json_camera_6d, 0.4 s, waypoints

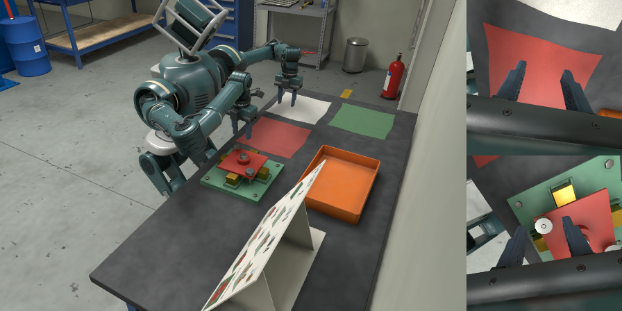R 32 -82 1280, 4 79 61, 77 37 -52, 50. L 232 -234 1532, -3 85 53, 88 28 -40, 50. Base. Camera 819, -1 -81 -58
{"right": {"position": [0.032, -0.082, 1.280], "rotation": [0.636, -0.493, 0.594, 0.771, 0.369, -0.519], "gripper": 0.050}, "left": {"position": [0.232, -0.234, 1.532], "rotation": [0.482, -0.452, 0.751, 0.876, 0.275, -0.397], "gripper": 0.050}, "base": [0.000, 0.000, 0.000]}

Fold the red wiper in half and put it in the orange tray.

{"right": {"position": [0.109, -0.097, 1.375], "rotation": [0.524, -0.600, 0.605, 0.848, 0.304, -0.434], "gripper": 0.050}, "left": {"position": [0.235, -0.184, 1.557], "rotation": [0.501, -0.395, 0.770, 0.863, 0.294, -0.411], "gripper": 0.050}, "base": [0.000, 0.000, 0.000]}
